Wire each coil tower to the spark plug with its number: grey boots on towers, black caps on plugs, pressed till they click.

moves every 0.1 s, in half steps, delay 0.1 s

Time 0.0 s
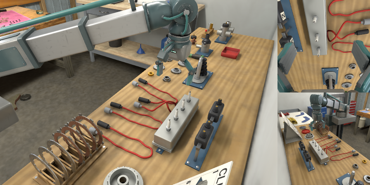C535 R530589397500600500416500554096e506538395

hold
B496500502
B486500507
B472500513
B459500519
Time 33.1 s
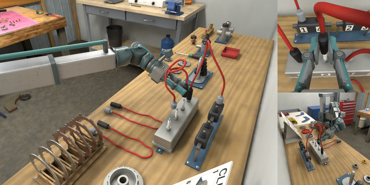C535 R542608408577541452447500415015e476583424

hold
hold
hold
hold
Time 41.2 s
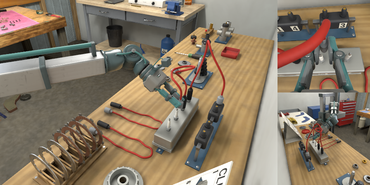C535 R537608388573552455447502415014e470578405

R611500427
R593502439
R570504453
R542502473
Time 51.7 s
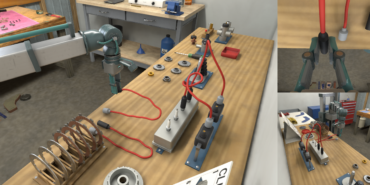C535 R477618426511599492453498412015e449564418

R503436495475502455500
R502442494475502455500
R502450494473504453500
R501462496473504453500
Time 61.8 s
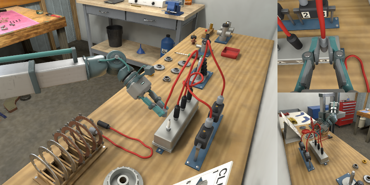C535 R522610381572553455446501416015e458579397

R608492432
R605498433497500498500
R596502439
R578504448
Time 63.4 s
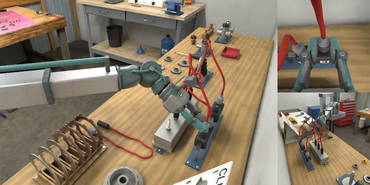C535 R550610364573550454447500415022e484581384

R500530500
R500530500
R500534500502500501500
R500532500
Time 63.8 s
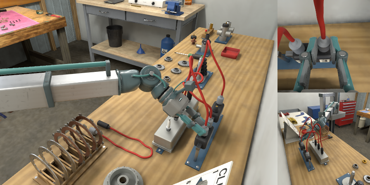C535 R550614364574549454447500415022e484586384

R500538500
R500538500
hold
hold
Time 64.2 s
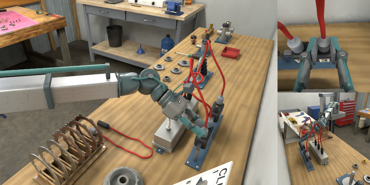C535 R550616364575547454447500415022e484588384

R500514500
R500500500
R500498500
hold
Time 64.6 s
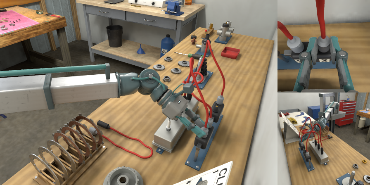C535 R550616364575548454447500415022e484587384

hold
hold
hold
R499500502500500500511
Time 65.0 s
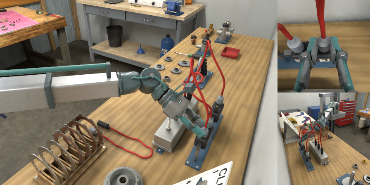C535 R550616364574549454447500415022e484586383

hold
hold
hold
hold
hold
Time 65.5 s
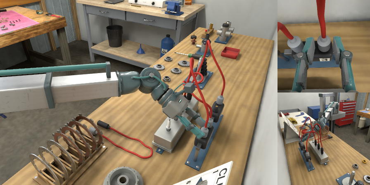C535 R550615364574549454447500415033e484586384

R497500501
R483490511
R467478521
R445466536
R430462544
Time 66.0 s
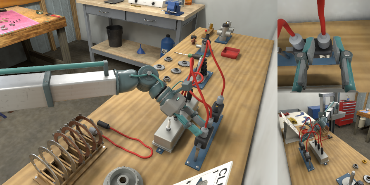C535 R546613367574549454447500415033e480584386

R414464553
R404466558
R395470564502500501500
R392474565504500505500
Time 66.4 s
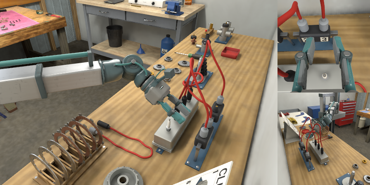C535 R532607375574549454447500415033e466579393

R390484561509500516500
R391496555515500524500
R403508541519500532500
R418520529522500539500
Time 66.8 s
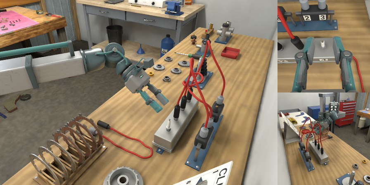C535 R517605384570557457447500415033e456574398

R430528518524498543500
R439530512526498544500
R440530511528498545500
R439530512528500545500
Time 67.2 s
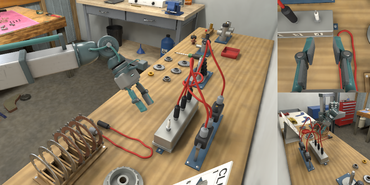C535 R504610387552579467448500415033e451567396

R441530513528500545500
R441528513526500544500
R439528512526498544500
R439528512526498544500
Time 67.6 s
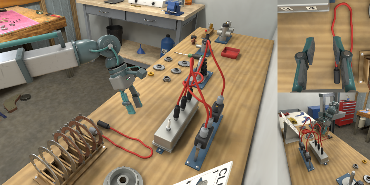C535 R494615389532593480448499415033e453564391

R439530512528498545500
R439528512528500545500
R440528511528500545500
R439528512526498544500
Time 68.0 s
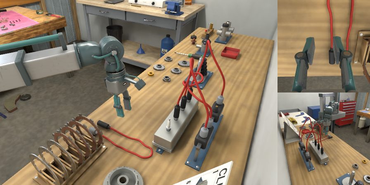C535 R486619390511599493449500414033e455564387

R439528512526498544500
R439528512527498542500
R441530513526500541500
R443536513523500537500
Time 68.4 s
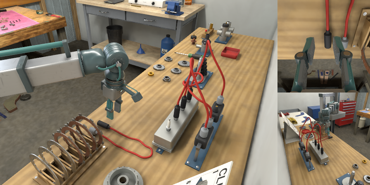C535 R476623392488599507450500414033e459568382

R456544512517500528500
R469546511
R483536508
hold
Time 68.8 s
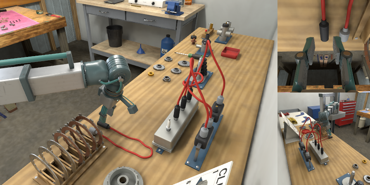C535 R469631394473595516450500414033e460577378

hold
hold
hold
R498508499502500504500
R497516501505500511500
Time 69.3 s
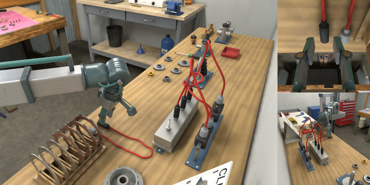C535 R469631395473595516450500414033e460578379

R497526501507500514500
R496532502509500516500
R492536504507500512500
R487538506504500508500
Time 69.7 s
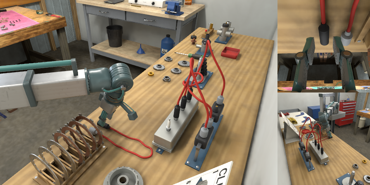C535 R468635395468593519450500414033e463581377

R486536507
R488528507
hold
hold
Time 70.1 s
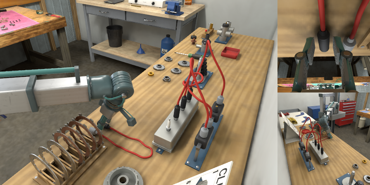C535 R466640396464591521450500414033e462587377

R500504500
R500502500500500500467
hold
hold
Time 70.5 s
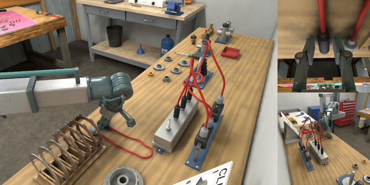C535 R466641396464591521450500414031e462588378

hold
hold
hold
hold
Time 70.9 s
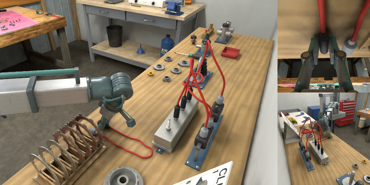C535 R466641396464591521450500414017e462588378

hold
hold
R500482500493504496500
R501460498488506489500
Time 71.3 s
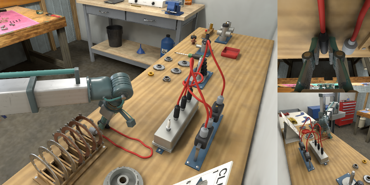C535 R466641396465591520449500414015e462588378

R503438502476510482500
R507424504471514476500
R511420509466516472500
R513422513462518470500
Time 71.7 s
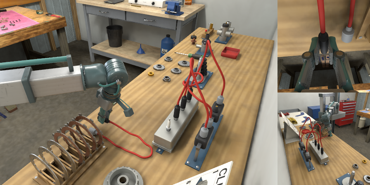C535 R467632396474596511444495417015e458579381

R513424516462516470500
R513426516462516470500
R514426514462516470500
R514428514462518470500
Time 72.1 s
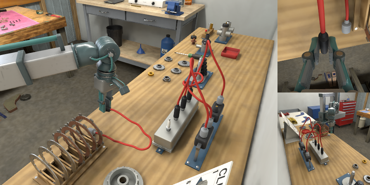C535 R469619399493599490435488425015e450564395

R516428516461518469500
R515428517461518469500
R515428517461518469500
R515434517461518469500
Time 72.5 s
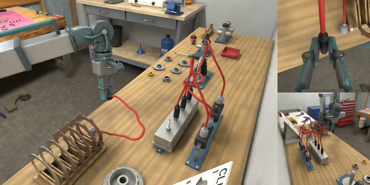C535 R471609401505596472427485434015e447558404

R516444520462516470500
R516458523462516470500
R519470525462516470500
R519478525461518469500
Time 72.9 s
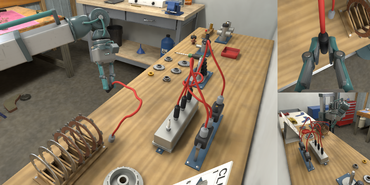C535 R474599405518585450417486446015e443555420

R521482526461518469500
R526484522461518469500
R549486509462516470500
R573488491464516471500
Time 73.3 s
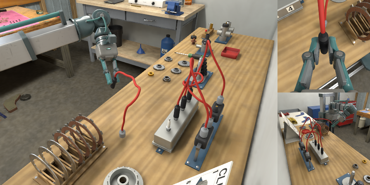C535 R477597408525570433411489455015e443559430

R603490468469514475500
R620494450476512479500
R631496441479508484500
R634498436481508485500
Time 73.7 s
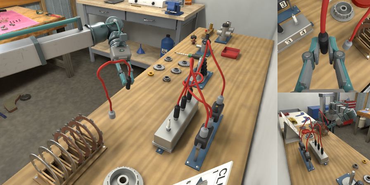C535 R495595402528554420407495465015e459567433

R633500434481506485500
R630502435483506486500
R616504438488504489500
R601508445492502494500
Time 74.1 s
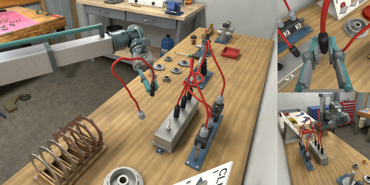C535 R514596393528545415405499468015e474570430

R580512452495502497500
R560512463
R538510475
hold
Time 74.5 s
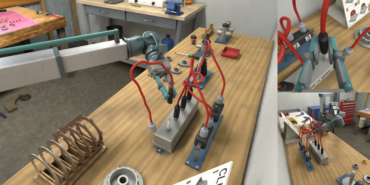C535 R527597386528542414405500469015e488574424

hold
hold
hold
hold
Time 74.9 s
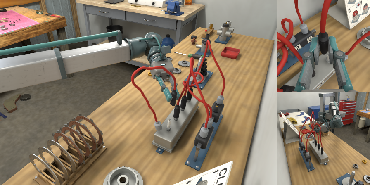C535 R528598385528542414405500469015e490574423

hold
hold
hold
hold
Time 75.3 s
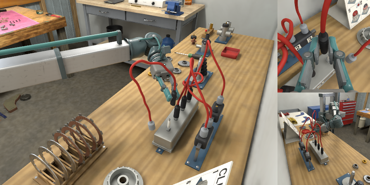C535 R528598385528542414405500469015e490574423

hold
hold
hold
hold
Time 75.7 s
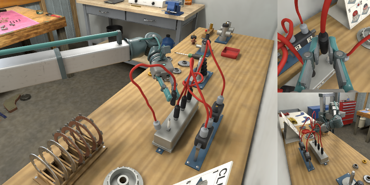C535 R528598385528542414405500469015e490574423

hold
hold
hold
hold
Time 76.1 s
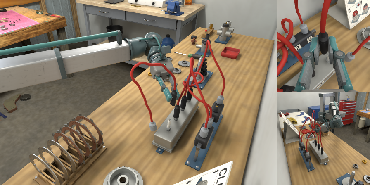C535 R528598385528542414405500469015e490574423

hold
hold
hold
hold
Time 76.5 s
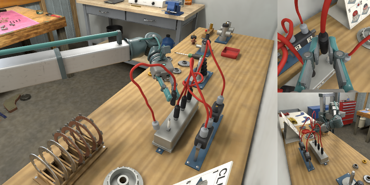C535 R528598385528542414405500469015e490574423

R500516500
R500534500
R498548496
R495552489
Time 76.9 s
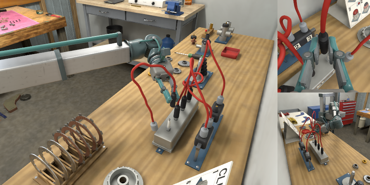C535 R528601385528542414405500469015e490576423

R491544482
R488534478
R489526483
R492526490
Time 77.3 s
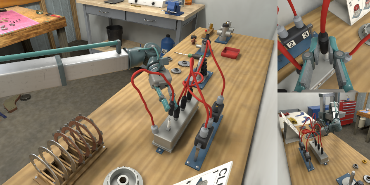C535 R527607382528542414405500469015e489583421

R498528496
R500532500
R500532500
R500532500
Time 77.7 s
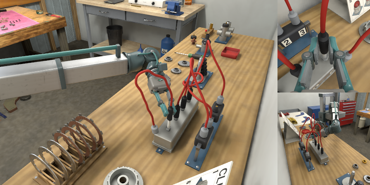C535 R526613381528542413405500469016e488588420

R500532500
R500532500
R499532502
R499532502
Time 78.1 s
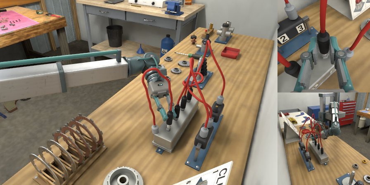C535 R526616381528541413405500469019e488591420

R499536502
R499536502
R499542502
R499546502
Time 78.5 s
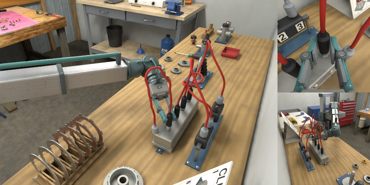C535 R526619381529539413405501469019e488595420

R500544500
hold
R499528502
hold
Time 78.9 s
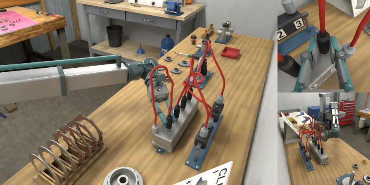C535 R526621381529539413405501469020e488597420

hold
hold
hold
R499512502
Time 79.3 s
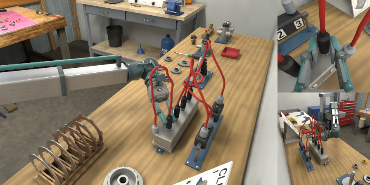C535 R526621381529539413405501469020e488597420

R499500502
R499496502
hold
hold
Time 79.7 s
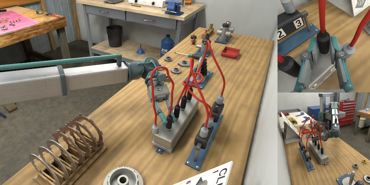C535 R526621381528541413405500469020e488595420

hold
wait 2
R499498502
R499500502500500500510
R499500502500500500508
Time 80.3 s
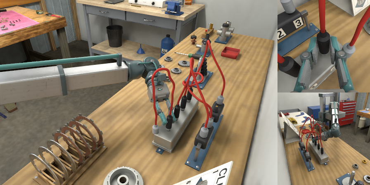C535 R526621381528542414405500469020e488595419

hold
hold
R499500504
R494494516
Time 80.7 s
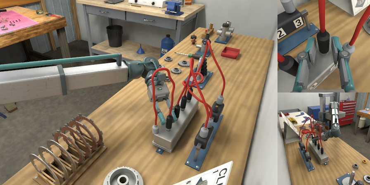C535 R526621381528542414405500469028e488595420

R491486532
R485476548
R480472556502500501504
R468478548507504500500
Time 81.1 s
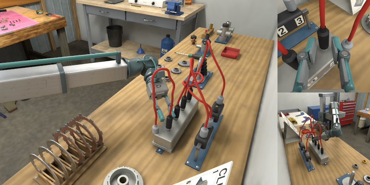C535 R525619385528542414405500469028e487593423

R456490531516508501508
R448504499523512501500
R448516477528514502500
R456520468524512499500
